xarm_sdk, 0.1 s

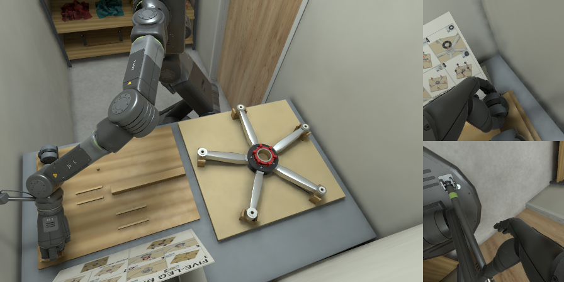R -42 -210 488, -65 53 -54, 3 -69 -72, 96, tips 15 -12 123, 21 106 124, 4 106 125, -12 107 122, -28 104 102. L 295 781 892, 23 7 -97, 28 -96 0, 49, tips 15 -14 124, 23 -79 126, 7 -78 125, -10 -40 66, -21 -39 60. Base. Camera -81 978 1776, -12 -53 -84, -99 6 11
right.set_servo_cartesian([-42.1, -210.4, 488.4, -126.7, 25.6, 32.8])
right.set_gripper_position(850)
right.move_thumb(15.1, -12.1, 123.1)
right.move_index(21.1, 105.7, 124.2)
right.move_middle(4.0, 106.4, 125.3)
right.move_ring(-12.5, 106.7, 121.6)
right.move_little(-28.0, 104.4, 102.2)
left.set_servo_cartesian([295.3, 780.7, 892.3, 180.0, -13.8, 16.2])
left.set_gripper_position(438)
left.move_thumb(14.9, -14.5, 124.2)
left.move_index(23.5, -79.4, 125.7)
left.move_middle(6.7, -78.4, 125.2)
left.move_ring(-9.8, -40.5, 66.5)
left.move_little(-21.2, -39.5, 59.9)
base.move(0.0, 0.0, 0.0)

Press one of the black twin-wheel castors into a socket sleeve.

right.set_servo_cartesian([-42.1, -210.4, 488.4, -126.6, 25.5, 32.9])
right.move_thumb(14.9, -12.0, 123.1)
right.move_index(21.1, 105.6, 124.3)
right.move_middle(3.9, 106.3, 125.3)
right.move_ring(-12.6, 106.7, 121.6)
right.move_little(-28.2, 104.3, 102.2)
left.set_servo_cartesian([295.2, 780.6, 892.5, 180.0, -13.8, 16.2])
left.set_gripper_position(287)
left.move_thumb(14.9, -16.3, 124.2)
left.move_index(23.5, -74.0, 125.7)
left.move_middle(6.3, -75.2, 125.2)
left.move_ring(-9.8, -40.5, 66.7)
left.move_little(-20.8, -39.7, 59.6)
base.move(-0.1, -0.1, 0.0)
